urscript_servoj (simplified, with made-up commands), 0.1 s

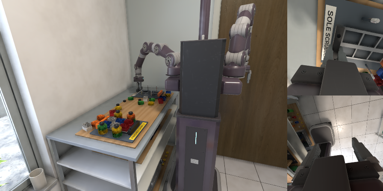R joints 20 9 23 128 0 20 -20, 307 -276 191, 0 0 -100, 0 -100 0, 94. L joints 56 62 8 69 0 41 -55, 342 607 74, 0 0 -100, 1 -100 0, 16. Torso joints 782. Base. Camera -1042 -30 494, 87 37 -31, 38 -92 -5
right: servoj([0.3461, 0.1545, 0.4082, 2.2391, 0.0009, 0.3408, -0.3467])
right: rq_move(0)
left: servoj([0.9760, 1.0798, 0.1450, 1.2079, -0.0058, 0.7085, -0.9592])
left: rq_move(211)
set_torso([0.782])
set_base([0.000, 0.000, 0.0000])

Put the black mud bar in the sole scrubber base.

left: servoj([0.9784, 1.0903, 0.1465, 1.2006, 0.0039, 0.6996, -0.9689])
left: rq_move(254)
